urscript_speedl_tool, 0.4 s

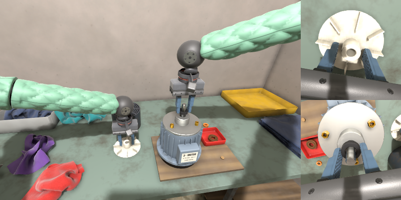R 129 318 473, 0 100 0, -99 0 -13, 35. L -114 536 512, 0 100 0, -99 0 -14, 46. Camera 567, 0 50 86, 100 0 0

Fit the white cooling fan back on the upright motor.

speedl(in_tool([0.000, 0.000, 0.033, 0.00, 0.00, 0.00]), a=5) # right
rq_move(254) # right
speedl(in_tool([0.001, -0.001, 0.002, 0.00, 0.00, 0.00]), a=5) # left
rq_move(149) # left
